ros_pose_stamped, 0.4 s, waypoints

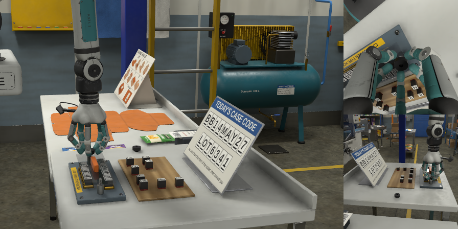R 373 78 57, 0 0 -100, 100 1 0, 37, tips 0 -26 146, 25 -8 146, 15 22 146, -16 21 147, -25 -8 147. Base. Camera 58 -1438 563, 35 90 -25, 93 -35 2
pose: {position: {x: 0.3732, y: 0.0780, z: 0.0572}, orientation: {x: -0.705, y: -0.710, z: 0.002, w: 0.001}}
gripper: {position: 0.0371}
thumb: {thumb_x: 0.0000, thumb_y: -0.0265, thumb_z: 0.1465}
index: {index_x: 0.0247, index_y: -0.0081, index_z: 0.1461}
middle: {middle_x: 0.0155, middle_y: 0.0216, middle_z: 0.1464}
ring: {ring_x: -0.0156, ring_y: 0.0214, ring_z: 0.1465}
little: {little_x: -0.0250, little_y: -0.0082, little_z: 0.1465}
base: {forward: 0.0000, left: 0.0000, turn_left: 0.000}

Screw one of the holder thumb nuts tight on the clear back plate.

pose: {position: {x: 0.3738, y: 0.0783, z: 0.0573}, orientation: {x: -0.325, y: -0.946, z: 0.003, w: 0.000}}
gripper: {position: 0.0369}
thumb: {thumb_x: 0.0000, thumb_y: -0.0265, thumb_z: 0.1463}
index: {index_x: 0.0249, index_y: -0.0082, index_z: 0.1461}
middle: {middle_x: 0.0147, middle_y: 0.0209, middle_z: 0.1465}
ring: {ring_x: -0.0151, ring_y: 0.0212, ring_z: 0.1459}
little: {little_x: -0.0249, little_y: -0.0083, little_z: 0.1463}
base: {forward: -0.0005, left: 0.0001, turn_left: 0.000}
